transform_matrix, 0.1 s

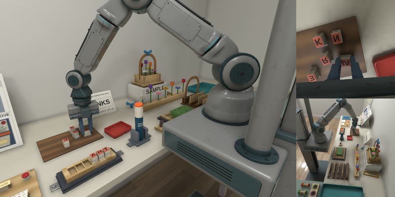R 468 361 31, 1 0 -100, -16 -99 0, 21. Base. Camera -141 550 385, 71 -62 -34, -66 -75 0
matrix: 0.986 -0.164 0.012 0.468 -0.164 -0.986 0.001 0.361 0.012 -0.003 -1.000 0.031; gripper: 0.021
base: 0.000 0.000 0.000

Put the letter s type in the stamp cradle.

matrix: 0.986 -0.164 0.012 0.468 -0.164 -0.986 0.002 0.361 0.012 -0.004 -1.000 0.034; gripper: 0.017
